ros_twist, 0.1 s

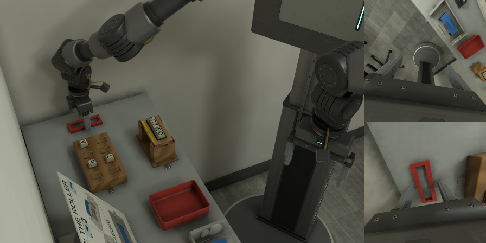R 285 -678 803, 0 0 -100, 53 85 0, 60. L 370 112 1120, 0 0 -100, 0 -100 0, 110. Base. Camera 1111 214 1905, -62 -38 -68, -53 85 2

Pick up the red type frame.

right_twist: {linear: {x: 0.002, y: 0.008, z: -0.007}, angular: {x: 0.00, y: 0.00, z: 0.00}}
right_gripper: {position: 0.060}
left_twist: {linear: {x: 0.000, y: 0.000, z: 0.000}, angular: {x: 0.00, y: 0.00, z: 0.00}}
left_gripper: {position: 0.110}
cmd_vel: {linear: {x: 0.000, y: 0.000}, angular: {z: 0.00}}
